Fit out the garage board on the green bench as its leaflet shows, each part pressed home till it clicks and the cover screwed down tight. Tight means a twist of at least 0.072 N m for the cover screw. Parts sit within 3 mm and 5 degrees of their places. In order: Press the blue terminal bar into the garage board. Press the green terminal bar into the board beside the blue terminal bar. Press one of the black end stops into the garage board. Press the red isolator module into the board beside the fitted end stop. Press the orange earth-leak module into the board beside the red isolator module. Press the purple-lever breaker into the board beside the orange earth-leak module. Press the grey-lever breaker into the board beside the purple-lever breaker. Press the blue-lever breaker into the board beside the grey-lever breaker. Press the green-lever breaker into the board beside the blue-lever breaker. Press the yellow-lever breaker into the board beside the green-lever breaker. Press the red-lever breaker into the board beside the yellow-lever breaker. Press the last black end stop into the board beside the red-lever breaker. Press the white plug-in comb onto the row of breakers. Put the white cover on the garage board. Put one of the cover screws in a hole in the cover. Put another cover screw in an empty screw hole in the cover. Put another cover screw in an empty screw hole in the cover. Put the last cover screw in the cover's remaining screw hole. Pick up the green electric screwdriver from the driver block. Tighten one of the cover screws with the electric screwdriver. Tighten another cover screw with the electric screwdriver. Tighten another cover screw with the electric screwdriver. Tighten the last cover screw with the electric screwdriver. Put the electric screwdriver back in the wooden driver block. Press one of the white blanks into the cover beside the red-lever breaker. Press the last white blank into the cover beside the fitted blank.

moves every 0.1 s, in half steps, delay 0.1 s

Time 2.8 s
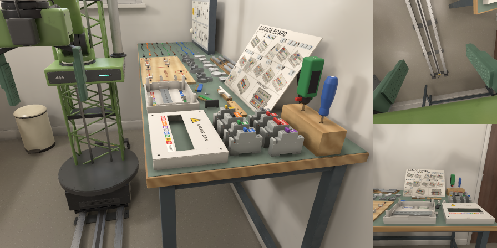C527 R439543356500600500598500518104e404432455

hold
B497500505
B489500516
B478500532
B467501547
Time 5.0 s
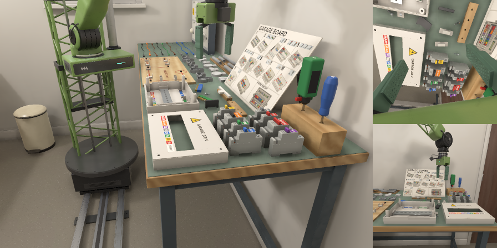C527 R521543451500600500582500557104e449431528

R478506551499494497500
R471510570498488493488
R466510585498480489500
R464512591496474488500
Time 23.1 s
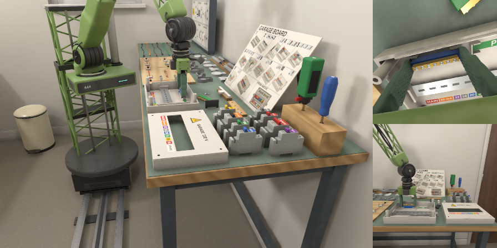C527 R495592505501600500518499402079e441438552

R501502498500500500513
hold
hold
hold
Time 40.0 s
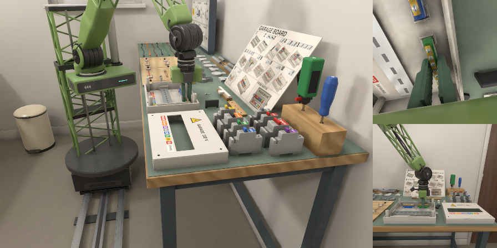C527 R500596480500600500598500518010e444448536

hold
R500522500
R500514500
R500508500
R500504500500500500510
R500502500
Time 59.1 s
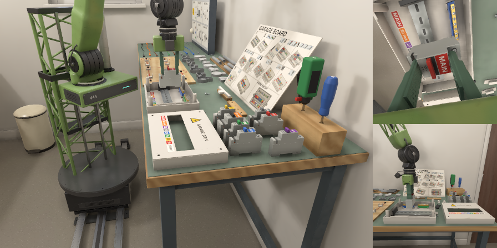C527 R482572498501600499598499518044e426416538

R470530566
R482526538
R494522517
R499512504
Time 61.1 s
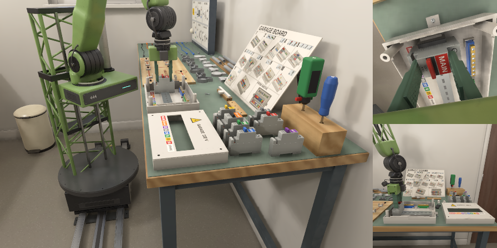C527 R476583512500600500598500519044e431417540

R500504500500500500511
hold
hold
hold
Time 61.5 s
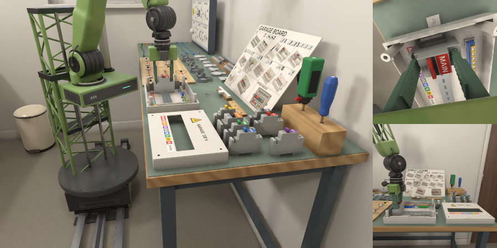C527 R476583512500600500598500519055e431417540

hold
hold
R503488499
R503474497
R506464489
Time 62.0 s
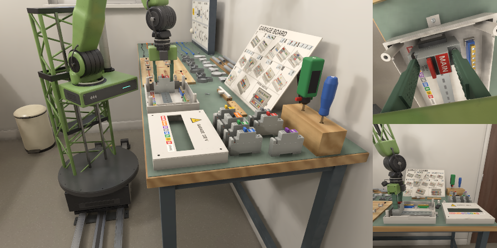C527 R476582511500600500598500519055e430417541

R515468476
R534478446
R551488416
R561494399
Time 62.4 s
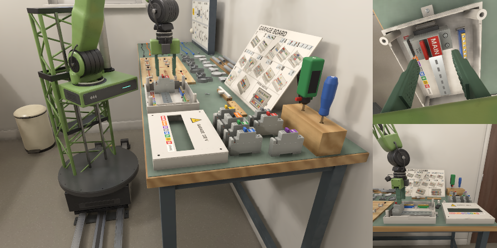C527 R482575503500600500598500519055e429417538

R565496394
R568500392
R568502391
R567502390498502499500
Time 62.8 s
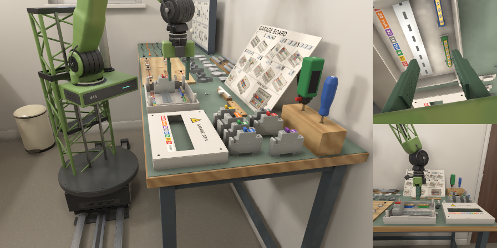C527 R494574482500600501598500519055e436423528

R567502390
R568502392
R568504392
R566504392
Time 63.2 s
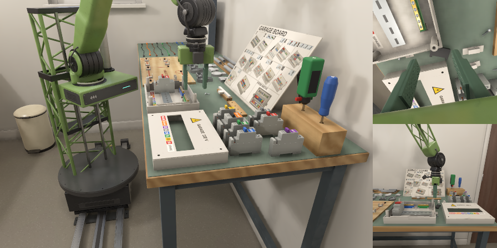C527 R511574455499600501598500518055e448436510

R567504390
R566502392
R563504399
R555504416
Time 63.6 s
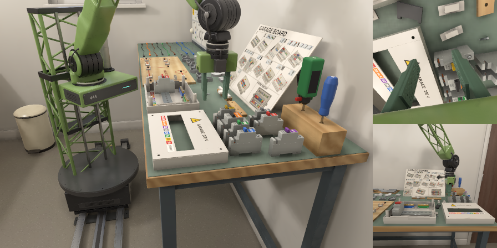C527 R525575432499600501598500518055e457449496

R544502431
R529502453
R518502472
R508500488
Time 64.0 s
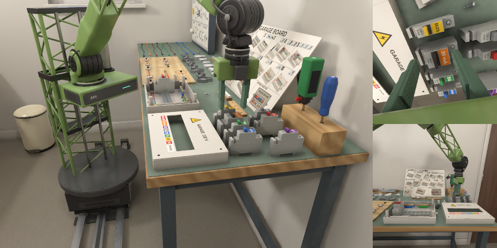C527 R534575418500600501598500518055e462457489

hold
hold
hold
R500510500
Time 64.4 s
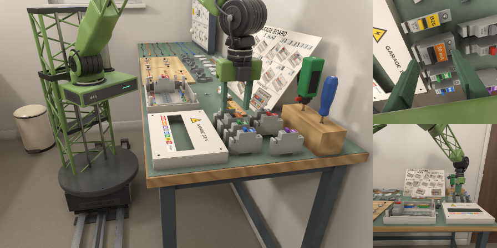C527 R534575417500600500598500518055e462458489

R499520502
R499534502
R499538502
R500532500
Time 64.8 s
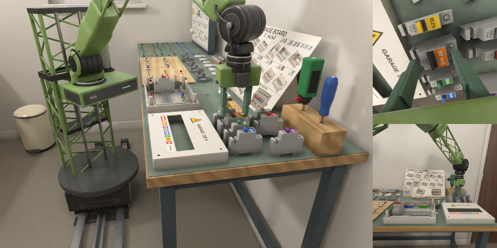C527 R534582418500600500598500518055e463460488

R500520500
R500508500
hold
R500500500498500499482
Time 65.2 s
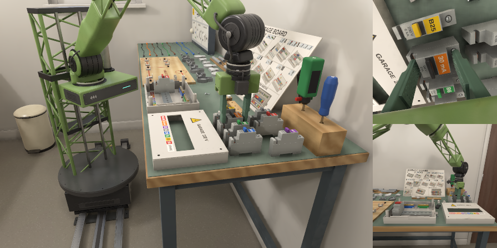C527 R534584418500600500598500518055e464461487

hold
hold
hold
hold
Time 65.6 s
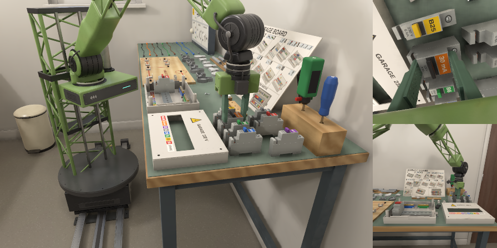C527 R534584418500600499598500518044e464461487

R500500500500500500491
hold
hold
R500486500
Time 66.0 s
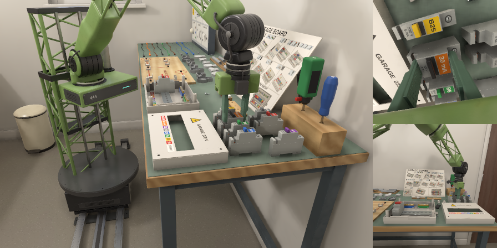C527 R534584418500600499598500518044e464461487

R497466501
R494434504
R491408507
R479394518
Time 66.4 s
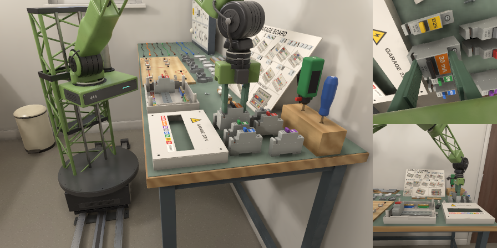C527 R533575418500600499598500518044e462457489

R463396533
R442418551
R424446564
R415480574502500501500
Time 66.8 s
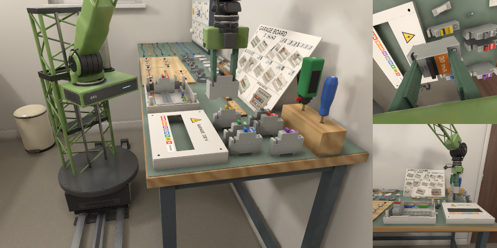C527 R521554429500600499598500518044e448439503

R411504579
R412520581
R414524586
R421528591
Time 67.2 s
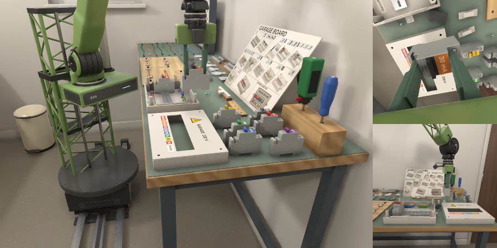C527 R502557447500600499598500518044e435427514

R429528594
R437530599
R446530606
R455532609
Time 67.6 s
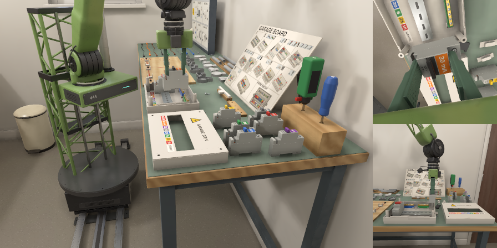C527 R488564469500600499598500518044e427420526

R463532610
R472534609
R476534604
R481534584
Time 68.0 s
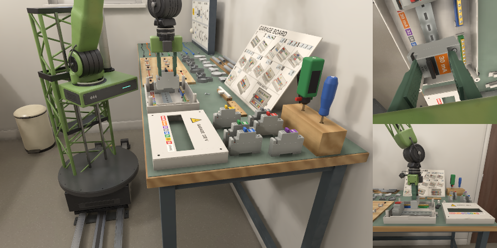C527 R481572492500600499598500518044e426416536

R486534563
R492530535
R497522514
R499510504
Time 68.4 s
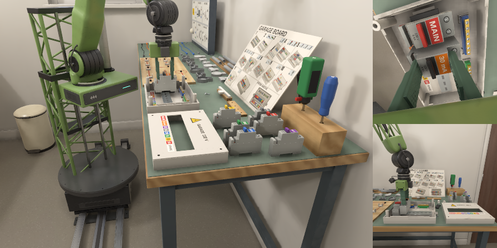C527 R478579501500600500598500518044e429417537

hold
R500498500
hold
R500502500
R499508504
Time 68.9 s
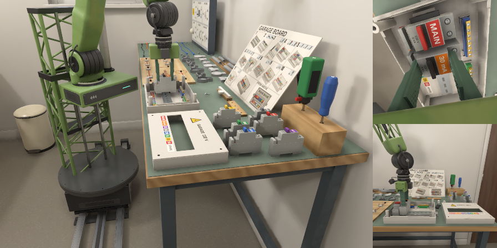C527 R478579502500600500598500518044e429417537

R498516506
R499520504
R499522502
R502522501
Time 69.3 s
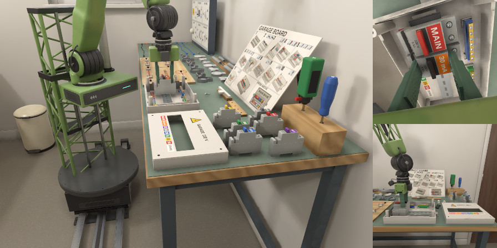C527 R478583503500600500598500518044e432419536

R503526499500498500500
R503528499
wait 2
R503520499
R503514499
